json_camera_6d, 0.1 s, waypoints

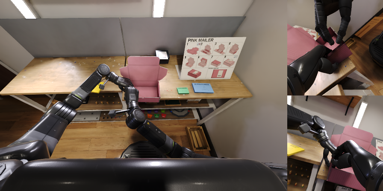R -112 -19 604, -36 -12 92, 10 -99 -8, 4, tips 15 37 124, 21 57 125, 4 56 125, -13 57 122, -28 59 109. L -114 -24 702, 16 57 81, -98 0 19, 4, tips 14 -42 122, 21 -61 124, 4 -60 124, -12 -59 121, -28 -61 109. Base. Head 0 54. Camera 587, 0 -56 -83
{"right": {"position": [-0.112, -0.019, 0.604], "rotation": [-0.925, -0.066, -0.374, 0.105, -0.991, -0.085], "gripper": 0.004, "thumb": [0.015, 0.037, 0.124], "index": [0.021, 0.057, 0.125], "middle": [0.004, 0.056, 0.125], "ring": [-0.013, 0.057, 0.122], "little": [-0.028, 0.059, 0.109]}, "left": {"position": [-0.114, -0.024, 0.702], "rotation": [-0.109, 0.824, -0.556, -0.982, 0.000, 0.191], "gripper": 0.004, "thumb": [0.014, -0.042, 0.122], "index": [0.021, -0.061, 0.124], "middle": [0.004, -0.060, 0.124], "ring": [-0.012, -0.059, 0.121], "little": [-0.028, -0.061, 0.109]}, "base": [0.000, 0.000, 0.000], "head": [-0.002, 0.944]}

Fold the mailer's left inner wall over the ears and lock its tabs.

{"right": {"position": [-0.102, -0.013, 0.630], "rotation": [-0.926, -0.063, -0.371, 0.100, -0.992, -0.083], "gripper": 0.004, "thumb": [0.015, 0.037, 0.124], "index": [0.021, 0.056, 0.126], "middle": [0.004, 0.058, 0.125], "ring": [-0.013, 0.057, 0.122], "little": [-0.028, 0.060, 0.109]}, "left": {"position": [-0.114, -0.022, 0.704], "rotation": [-0.108, 0.824, -0.556, -0.983, -0.004, 0.185], "gripper": 0.000, "thumb": [0.016, -0.059, 0.115], "index": [0.020, -0.047, 0.119], "middle": [0.004, -0.053, 0.121], "ring": [-0.012, -0.057, 0.120], "little": [-0.028, -0.061, 0.109]}, "base": [0.000, 0.000, 0.000], "head": [0.009, 0.943]}
